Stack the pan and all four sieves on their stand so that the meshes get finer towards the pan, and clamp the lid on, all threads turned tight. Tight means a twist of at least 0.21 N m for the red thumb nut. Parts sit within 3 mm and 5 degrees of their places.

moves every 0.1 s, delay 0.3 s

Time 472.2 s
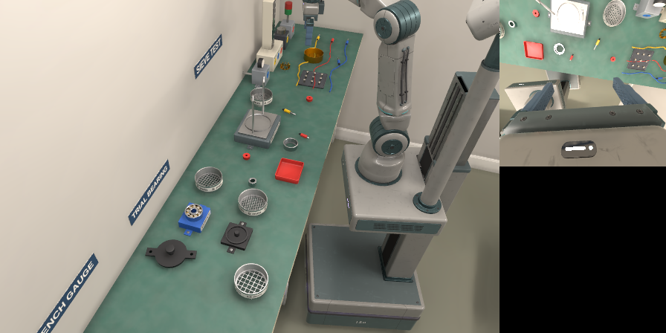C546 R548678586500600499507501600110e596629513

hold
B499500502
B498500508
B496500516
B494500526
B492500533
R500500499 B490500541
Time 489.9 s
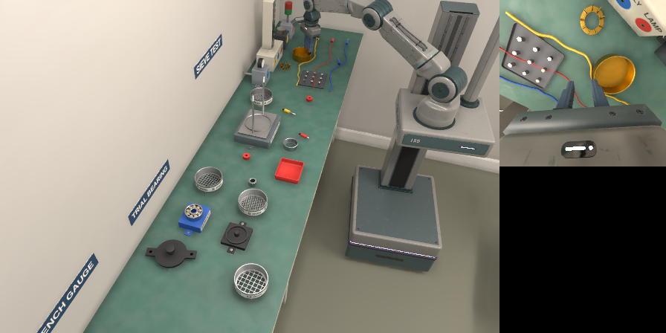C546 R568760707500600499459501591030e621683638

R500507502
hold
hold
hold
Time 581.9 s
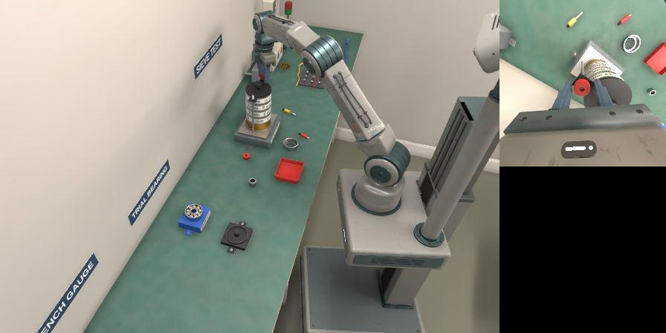C546 R510726591500600500547500412039e549655513

R500500500500441499500
R500500500500441499500
R500500500500441500500
R500500500500441500500
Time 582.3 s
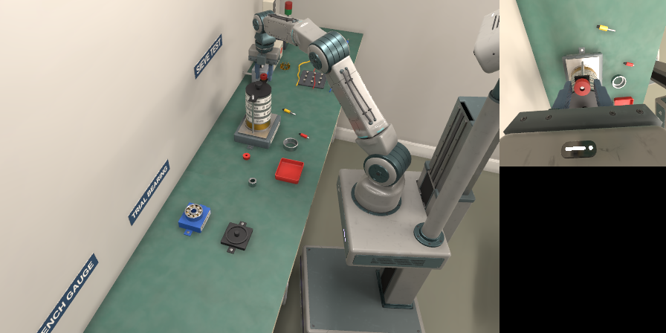C546 R510726591500600500597500478039e553654516

R500499500500441500500
R500500500500441500500
R500500500500441500500
R500500500500441500500
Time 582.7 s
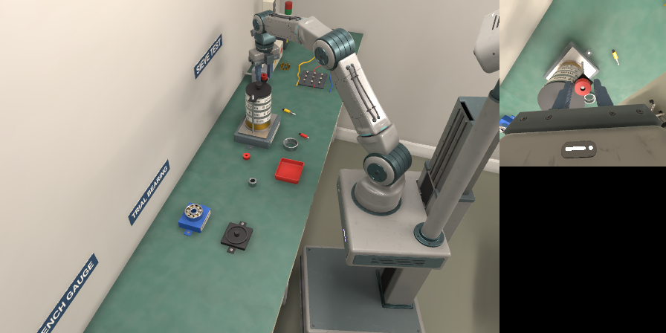C546 R510726591500600500574500567039e558652519

R500500500500441500500
R500500500500441499500
R500500500500441499500
R500500500500441500500
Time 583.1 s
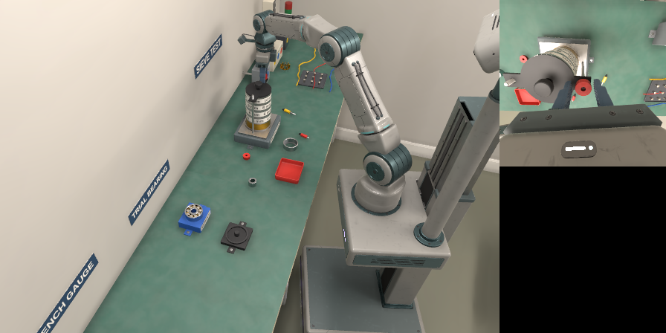C546 R510726591500600500509500600039e561652522

R501500500500442500500
R501499500500441500500
R500500500500441500500
R500500500500441500500
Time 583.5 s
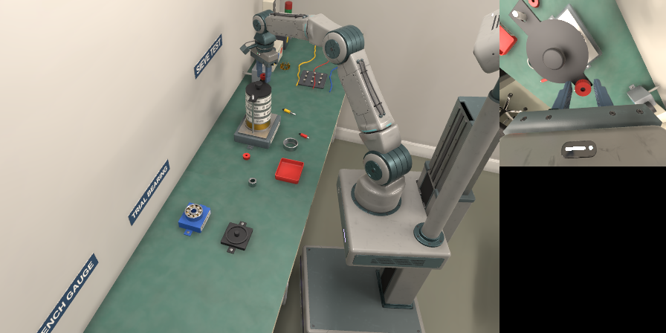C546 R510726591500600500431500572039e565652525

R500500500500441500500
R500500500500443500500
R500500500500455500500
R500500500500470500461
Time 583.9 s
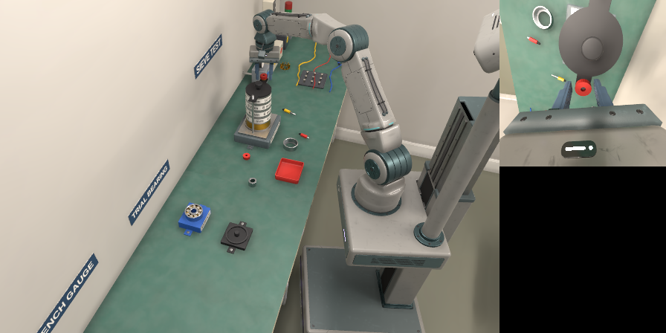C546 R510726591500600500400500496039e569653528

R500500500500485500500
hold
hold
hold
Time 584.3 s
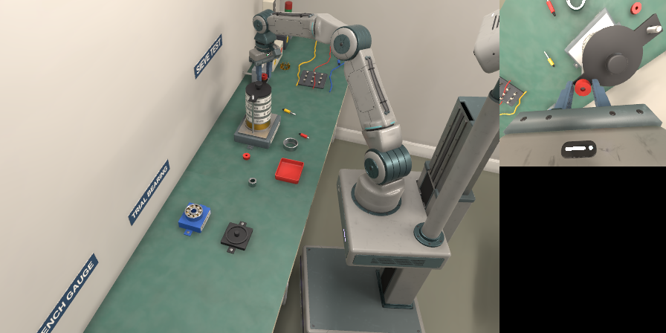C546 R510726591500600500419500442027e572654531

hold
R500500500500517500500
R500500500500534500500
R500500500500548500500
R500500500500555500500
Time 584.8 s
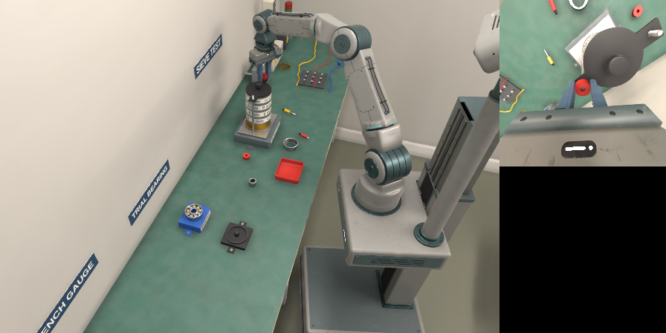C546 R510726591500600500418500442026e572654531

R500500500500558500500
R500500500500559500500
R500500500500559500500
R500500500500559500500
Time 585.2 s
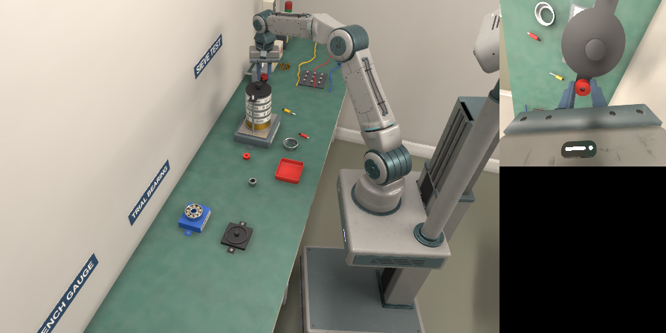C546 R510726591500600500400500509026e569653528

R501500500500559500500
R501500500500559500500
R501500499500559500500
R501500499500559500500
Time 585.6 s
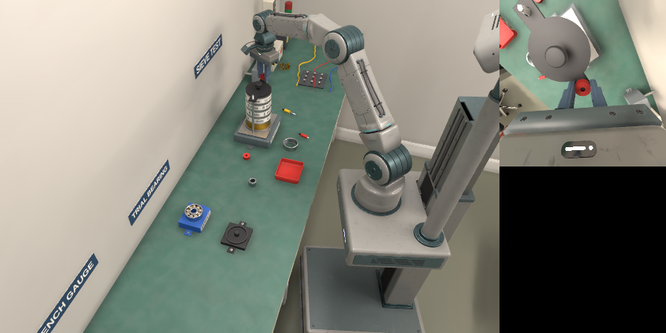C546 R510726591500600500441500581026e565652525

R501500499500559500500
R501500499500559500500
R501500499500559500500
R501501499500559500500
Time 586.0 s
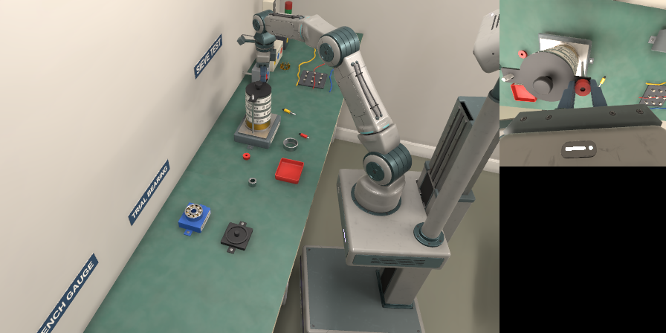C546 R510726592500600500522500597026e561652522

R501501499500559500500
R501501498500559500500
R501501498500559500500e494501494
R500501498500559500500
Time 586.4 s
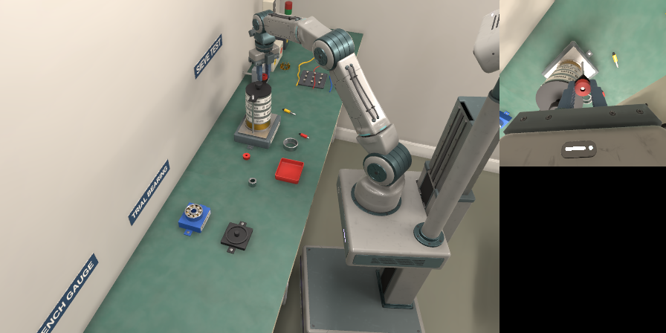C546 R510726592500600500588500547026e557653519

R500501498500559500500
R500501498500559500500
R500501498500559500500
R500501498501559500500
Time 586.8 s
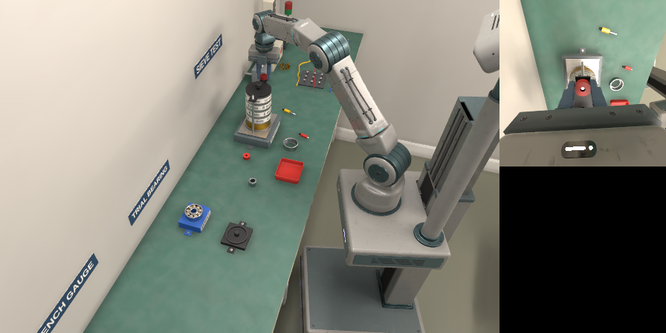C546 R510726592500600500594500465026e554654517

R500501498501559500500
R500501498500559500500
R500501499500559500500
R500501499500559500500
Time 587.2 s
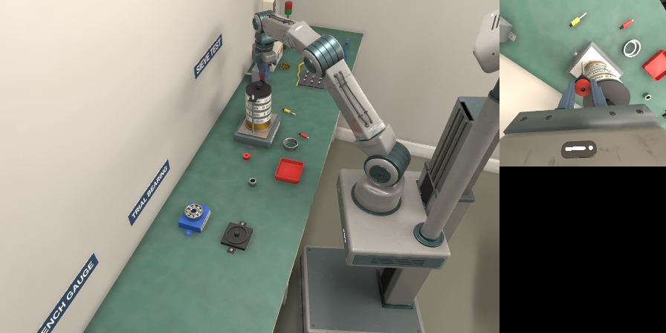C546 R510726592500600500535500406026e549655514

R500501499501560500500
R500501499501557500500
R500501499500545500500
R500501499500530500513
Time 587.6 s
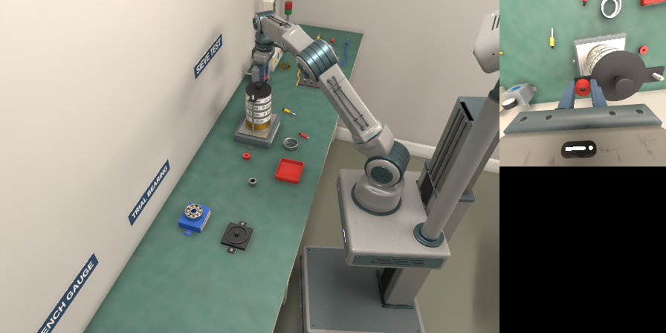C546 R510726592500600499452499412026e545658512

R500501499500516500500
hold
R500500500
hold
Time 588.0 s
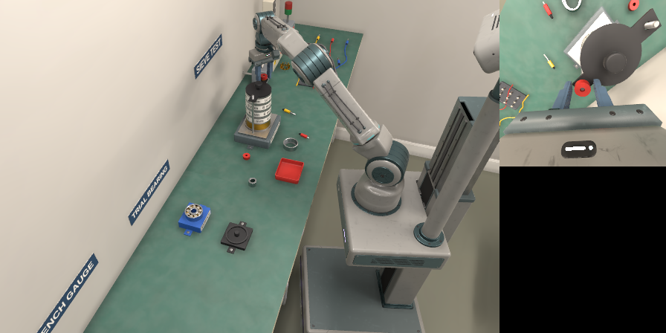C546 R510726591499600500412499452039e541660510

hold
R500500500500483500500
R500500500500465500500
R500500500500451500500
R500500500500444500500
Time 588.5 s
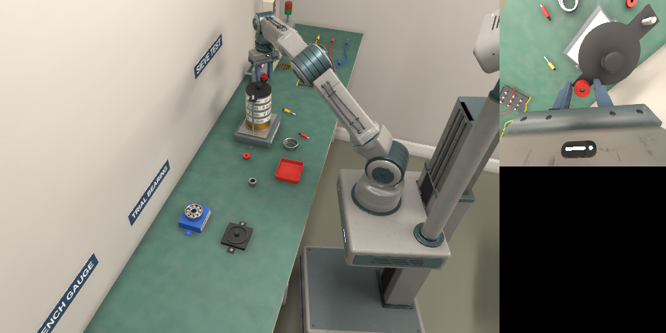C546 R510726591500600500411499454039e541660509

R500499500500441500500
R500499500500440500500
R500500500500440500500
R501500500500440500500
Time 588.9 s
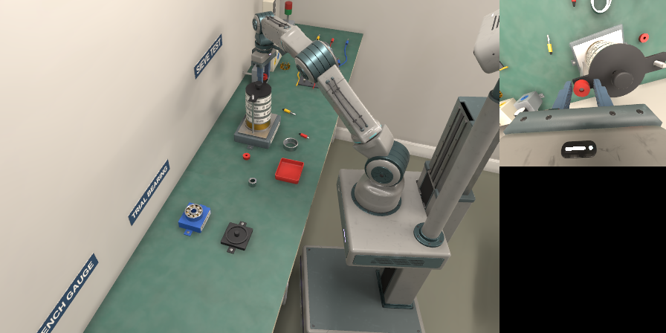C546 R510726591500600500456500410039e544658511

R501500500500440500500
R500499500500440500500
R500500500500440499500
R500500500500440499500
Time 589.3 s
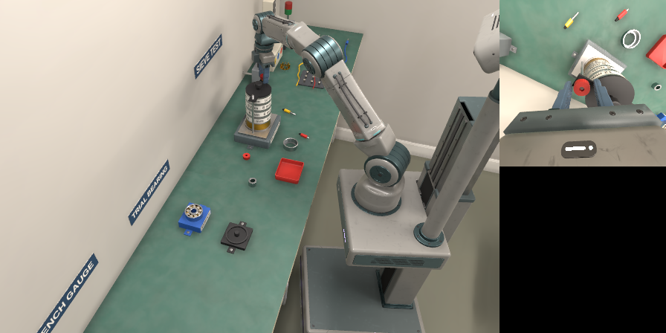C546 R510726591500600500540500408039e549655514

R500500500500440500500
R500499500500440500500
R500499501500440500500
R500500500500440500500
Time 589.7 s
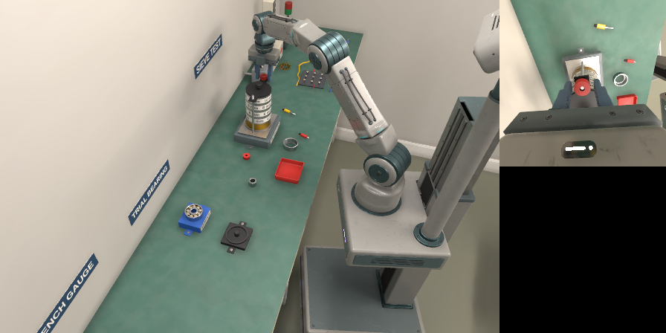C546 R510726591501600500596499471039e554654516

R500500500500440500500
R500500500500440500500
R500500500500440499500
R500500500500440499500
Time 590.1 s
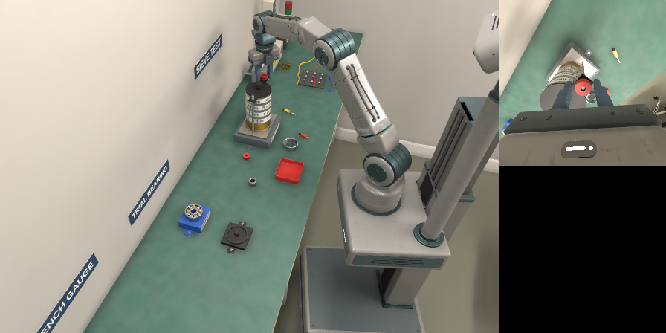C546 R510726591500600500584500554039e558653519

R500500500500440500500
R501500500500442500500
R501500500500454500500
R500499500500469500461
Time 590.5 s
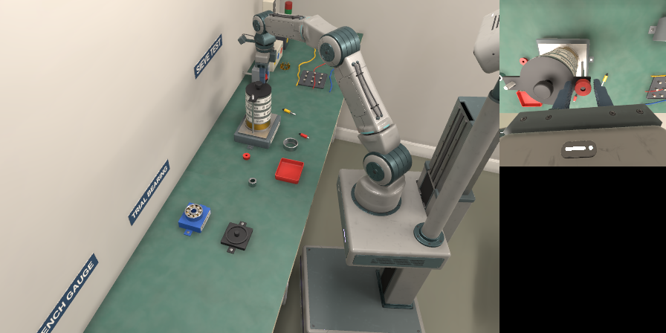C546 R510726591500600500513500599039e562652522

R500500500500485500500
R500500499500495500500
R500500499
hold
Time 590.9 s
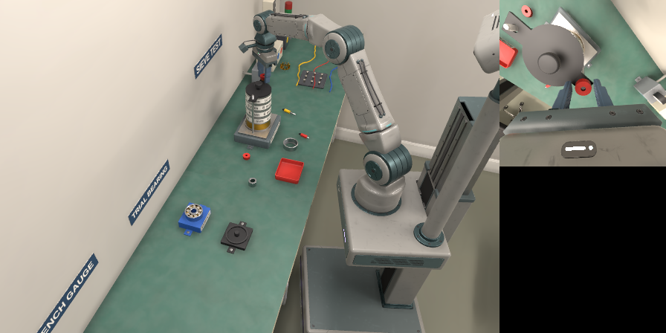C546 R510726591500600500449500586028e565652525

hold
R500500499500518500500
R500500499500536500500
R500500499500550500500
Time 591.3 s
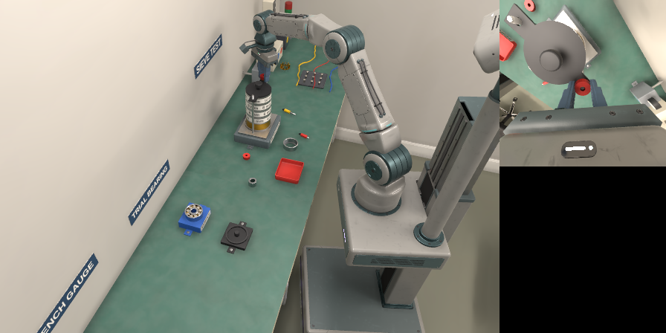C546 R510726592500600500445500583026e565652525

R500500499500557500500
R500500499500561500500
R500501499500562501500
R500501499500562501500
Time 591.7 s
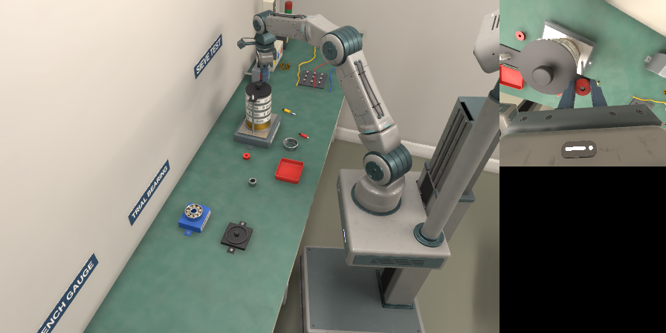C546 R510726592500600500495500600026e563652523

R500501499500562500500
R500501499499561500500
R500501499499561501500
R500501499500562501500
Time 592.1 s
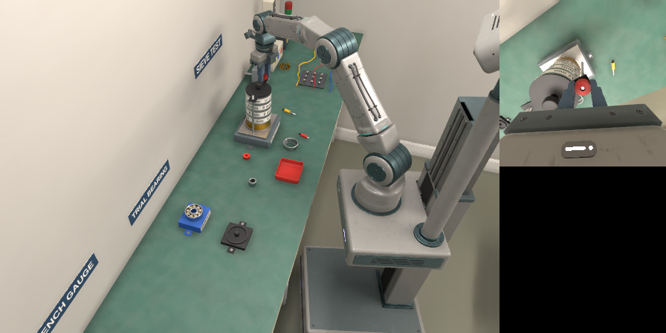C546 R510726592500600501575499567026e559652520

R500501499500562500500
R500501499500561500500
R500501499500561500500
R500501499500562501500
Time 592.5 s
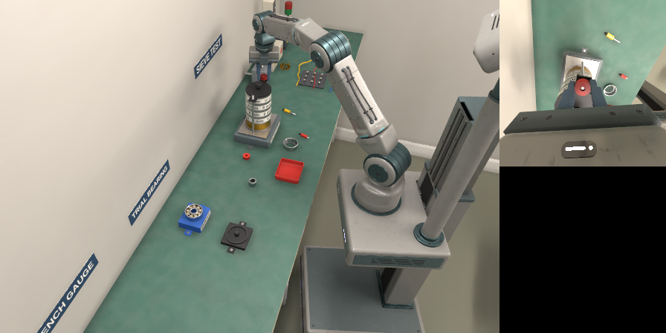C546 R510726592501600500599500484026e554653517

R500501499500562501500
R500501499500562500500
R501501499500561500500
R501501499500561500500
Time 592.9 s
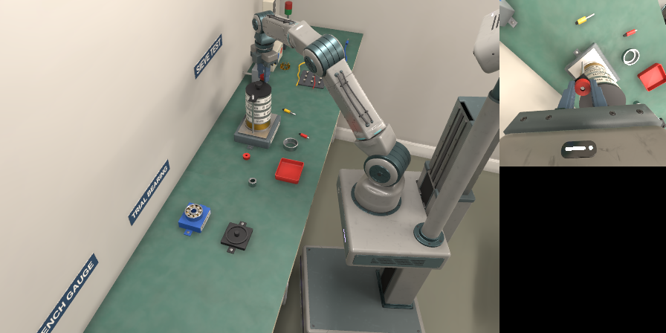C546 R510726592500600499550499413026e550655515

R501501498500559500500
R501501498500547500500
R500501498500532499500
R500501498500516499500
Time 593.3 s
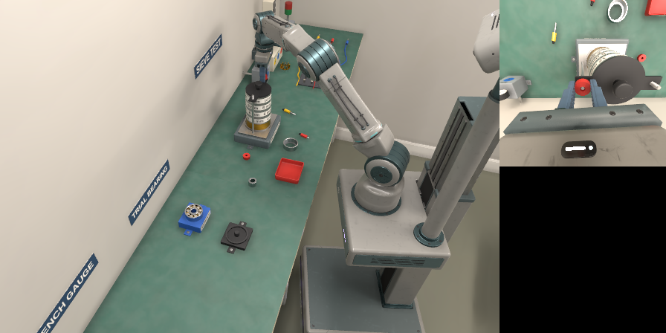C546 R510726592500600499465499406026e545657512

R500501498500506499500
hold
hold
R500500499500500500500
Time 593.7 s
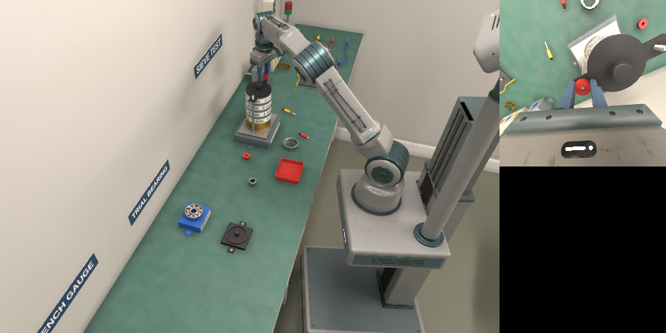C546 R510726592499600500431499428026e542659510

hold
hold
hold
R500500500500500500500
hold
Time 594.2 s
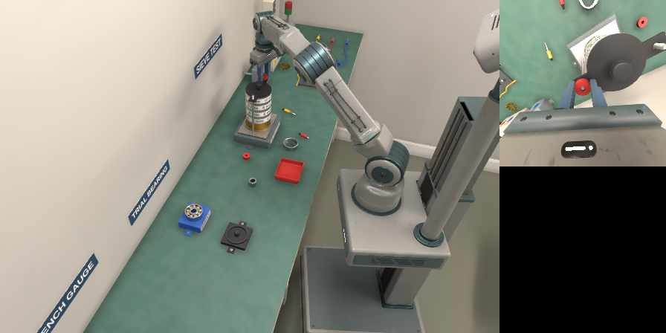C546 R510726592499600500430499429026e542659510

hold
hold
R500500499500500500518
hold
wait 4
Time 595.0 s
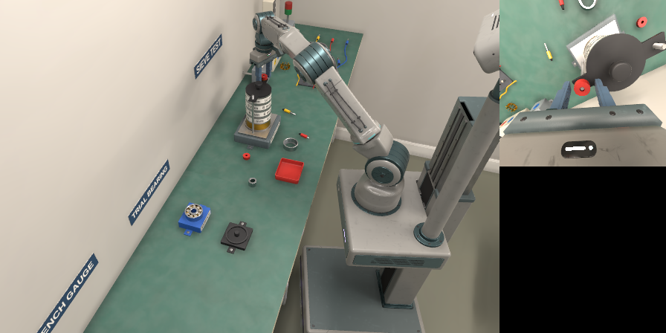C546 R510726591499600500430499429044e542659510

R500497500500499500500
R500495499500498500500
R500491499
R500488499500498499506
R501484499500494499500
R501482496500487500500
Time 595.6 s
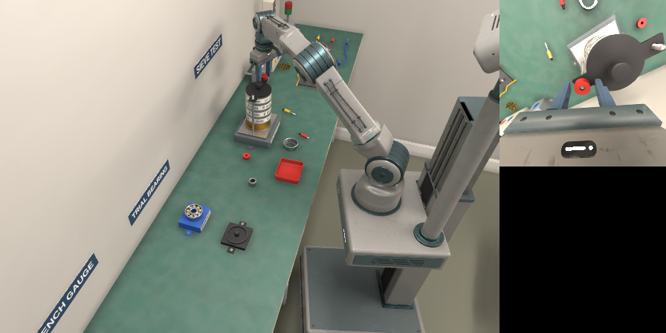C546 R510725591499600500431499428044e543659510

R502482490500478500500
R503484484500470500500
R504488481500462500500
R504491479500456500500
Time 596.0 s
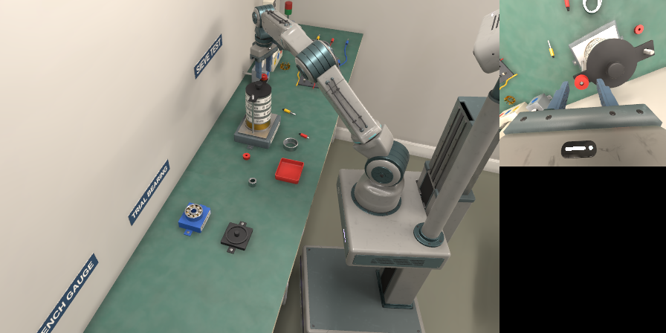C546 R510719591500600500438500422050e544657510

R504494477500453500500
R504496476500452500500
R504498477500452499500
R504499477500452499500
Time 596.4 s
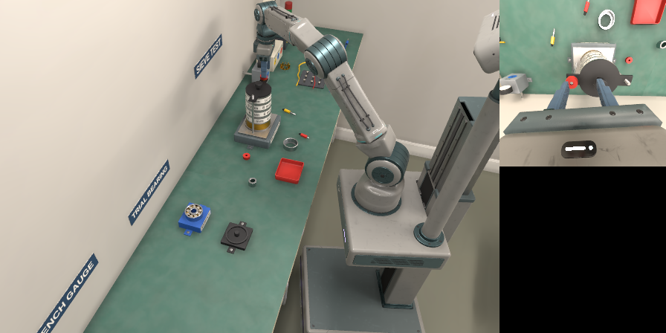C546 R512714583500600500485500401050e550650504

R502499476499452499500
R501498476499452500500
R499498477500452500500
R498499477500452500500
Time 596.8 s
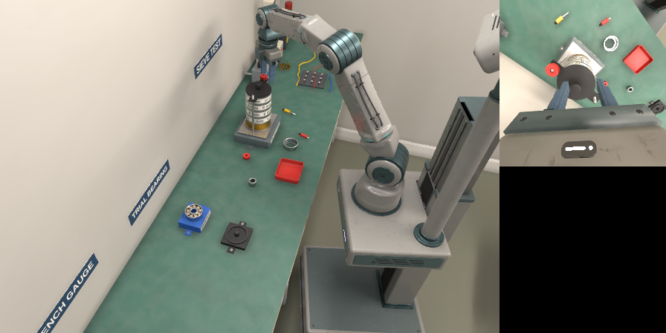C546 R513713573500600500552500415050e558643499

R495499477500452499500
R493499477500452499500
R491499478500452500500
R490499479499452500500
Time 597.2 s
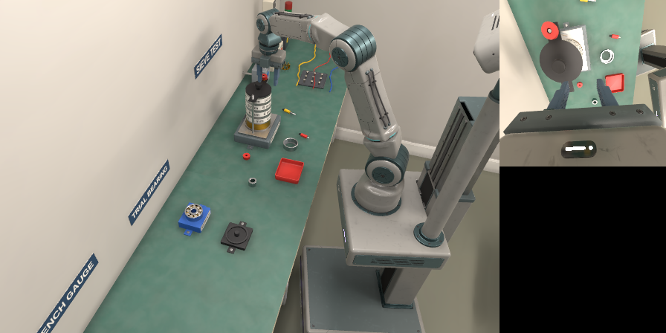C546 R513712563500600500595500468050e565638495

R488499480499452499500
R486499480500452499500
R484500481500452500500
R484501483500453500500
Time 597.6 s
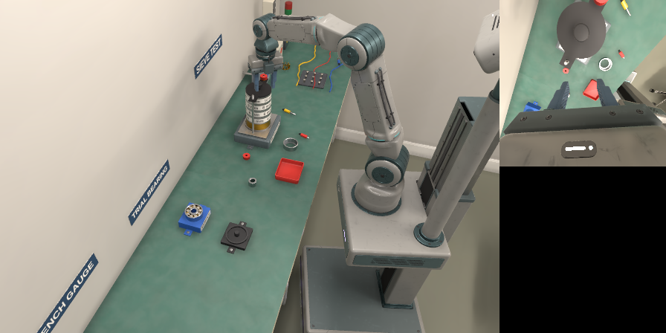C546 R509712554500600500593500537050e569636492

R484507485500459500500
R486511486500466500500
R489516487499474500500
R490519490500481500500
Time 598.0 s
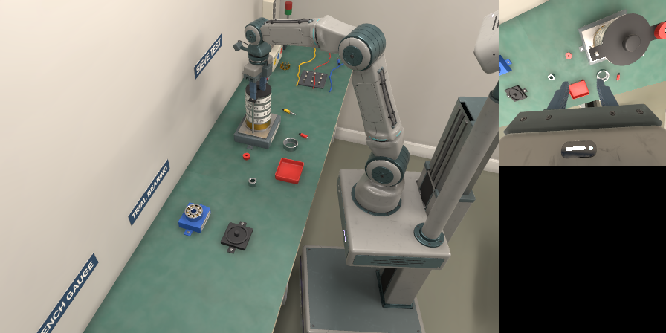C546 R503712546500600501548499588050e569636491

R492521492500490500500
R493521493
R494522494
R495523495
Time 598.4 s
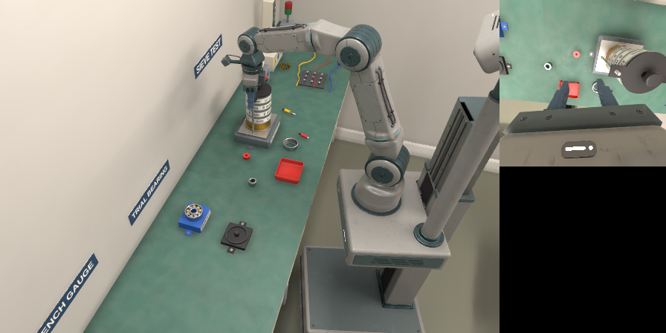C546 R498718541500600500510500600050e567637492

R496523496
R497523496
R497523497
R497523497
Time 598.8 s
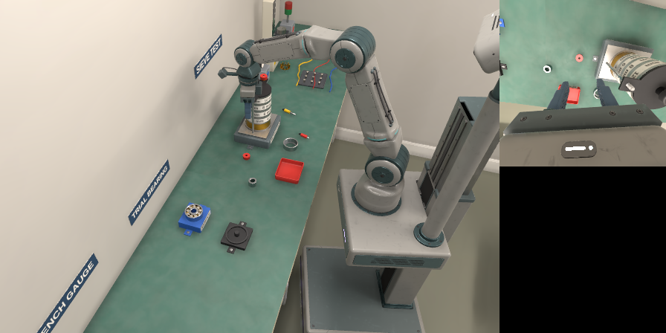C546 R495727539500600500507500600050e563638493

R498523498
R499524498
R499524498
R498524498
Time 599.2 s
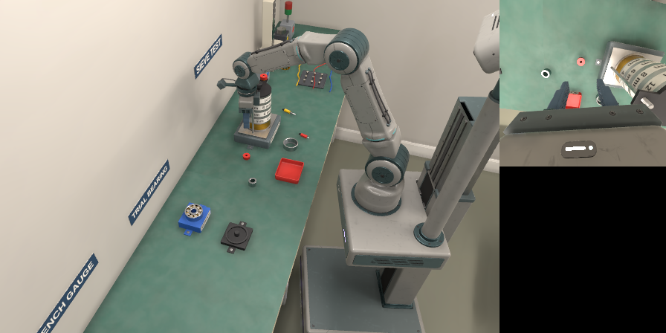C546 R494737537500600500507500600050e560640494

R498523499
R499523499
R500524499
R500524499
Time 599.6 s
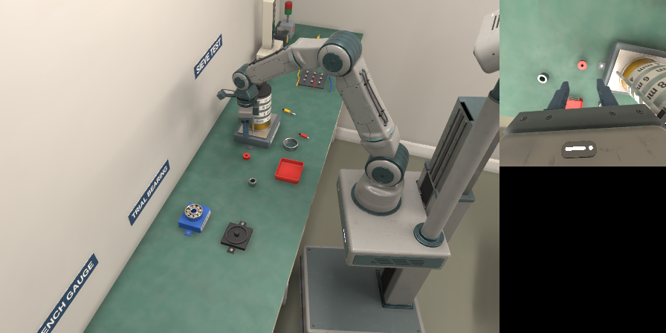C546 R493747536500600500507500600050e556643496

R499522500
R499519500
R500512500
hold
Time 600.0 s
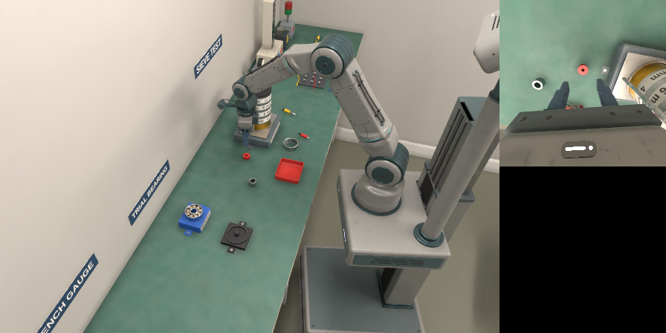C546 R493757536500600500507500600050e552646498

hold
hold
R500505500
R500511499
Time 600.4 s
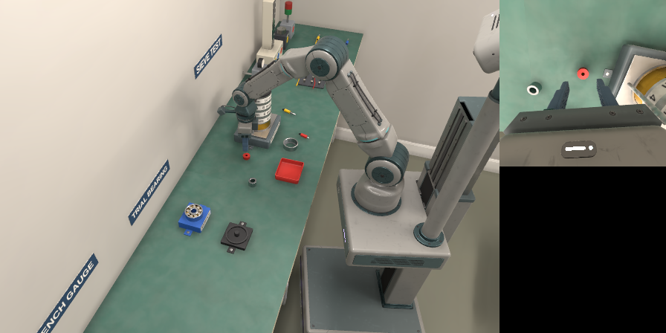C546 R493763536500600500507500600050e549648499

R499513499
R499511500
R500507500
R500504500
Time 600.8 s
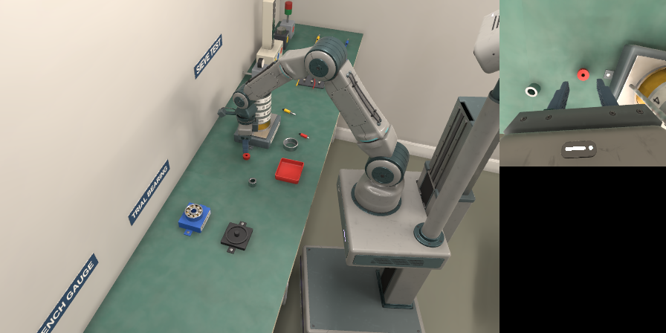C546 R493765536500600500507500600050e548649499

R500502500
hold
hold
hold
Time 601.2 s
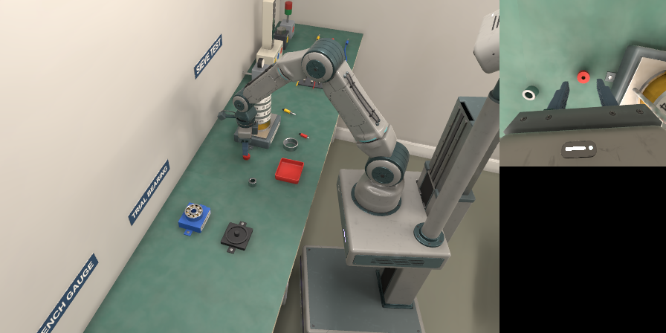C546 R493768536500600500507500600050e547650500

R501505500
R501510501
R501518501
R500523501
R500522500499499500500
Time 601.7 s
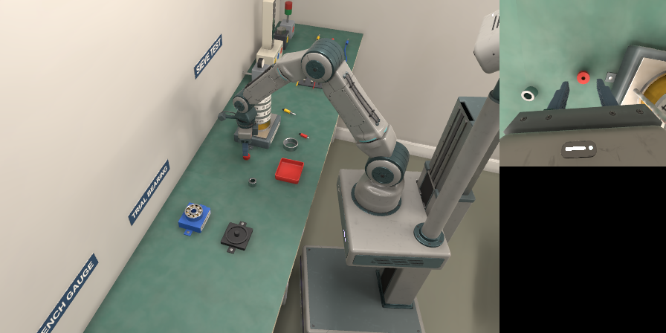C546 R493770536500600500507499600050e546651501

R500517500
R501510501
R501506501
R500502500
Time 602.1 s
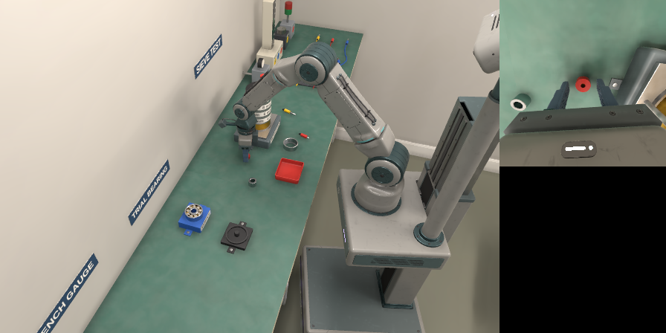C546 R493778536500600500506500600050e543655503

hold
R500499500500500500460
R500500500500500500460
R500500500500500500460
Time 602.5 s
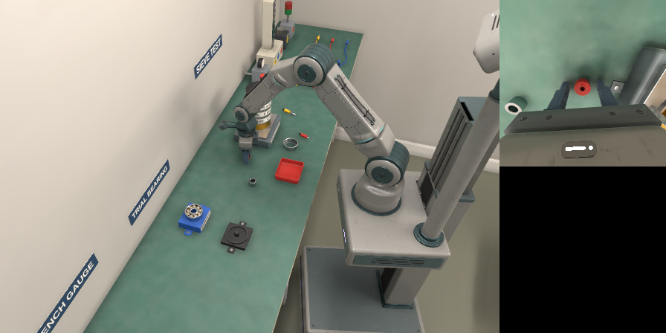C546 R493780536500600500506500600050e542656504

R500500500500500500490
R500500500500500500490
R500500500500500500490
hold
hold
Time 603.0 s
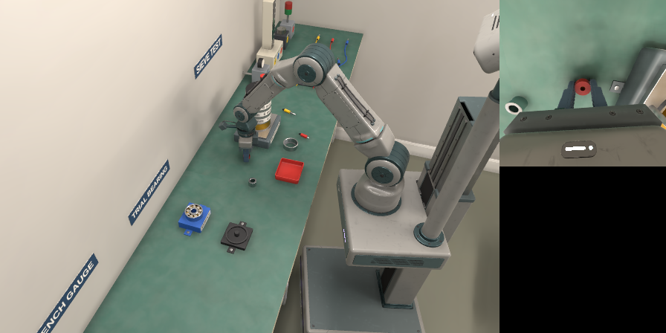C546 R493780536500600500506500600026e542656504

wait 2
R500493500
R500484500
R501474500500494500500
R501467501500487500500
R500459502500479500500
R500452503500472500500
R501449506500463500500
